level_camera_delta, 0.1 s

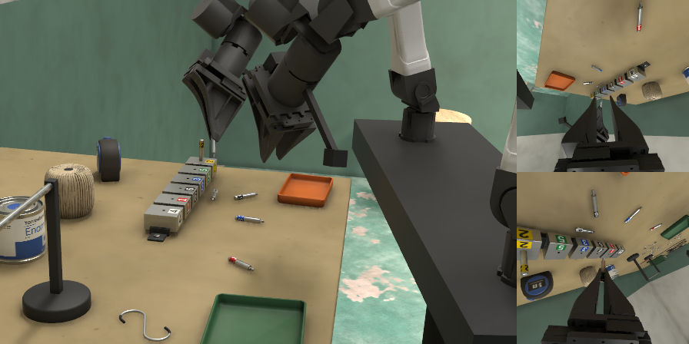R -54 353 1224, -41 68 -61, 40 -47 -79, 7. L 35 322 1032, -35 75 56, -84 1 -54, 24. Camera 461, 1 32 95, 100 -4 0

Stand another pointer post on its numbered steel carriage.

R492503515522490507493 L501498493496494499500
